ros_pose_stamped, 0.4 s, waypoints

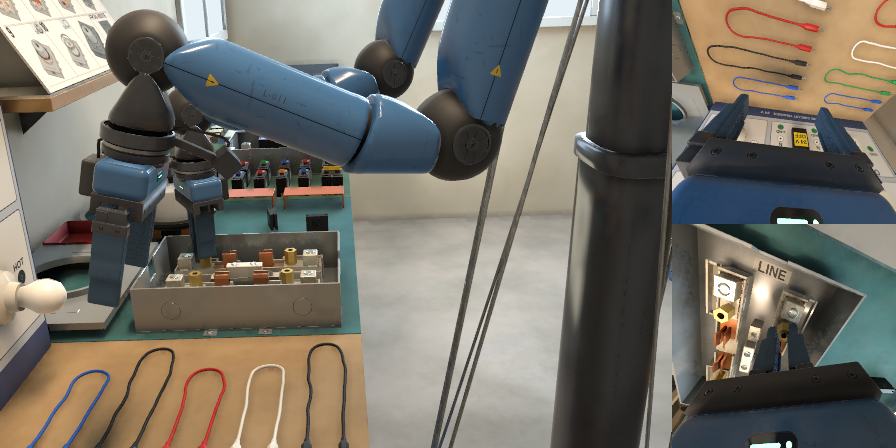R 521 -73 74, 0 0 -100, 50 -87 0, 16. L 526 306 202, 24 5 -97, -1 100 5, 94. Base. Camera 303 925 475, 0 -94 -35, -100 1 -3
right_pose: {position: {x: 0.5212, y: -0.0729, z: 0.0737}, orientation: {x: -0.966, y: -0.257, z: -0.001, w: 0.001}}
right_gripper: {position: 0.0158}
left_pose: {position: {x: 0.5258, y: 0.3058, z: 0.2023}, orientation: {x: 0.000, y: 0.992, z: 0.024, w: 0.121}}
left_gripper: {position: 0.0940}
base: {forward: 0.0000, left: 0.0000, turn_left: 0.000}

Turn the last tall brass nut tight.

right_pose: {position: {x: 0.5211, y: -0.0738, z: 0.0743}, orientation: {x: -0.966, y: -0.258, z: 0.000, w: 0.001}}
right_gripper: {position: 0.0268}
left_pose: {position: {x: 0.5255, y: 0.3052, z: 0.2026}, orientation: {x: 0.000, y: 0.992, z: 0.025, w: 0.121}}
base: {forward: -0.0001, left: -0.0002, turn_left: 0.000}
